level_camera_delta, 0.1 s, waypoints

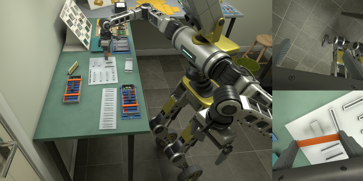R -172 738 1140, 2 100 -6, -7 -6 -100, 85. L 238 563 350, 0 100 0, -46 0 89, 110. Base. Camera 1623, 2 68 73, 100 -2 0

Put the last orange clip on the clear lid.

R520490450497467503490 L499500500501501501500 B500500500
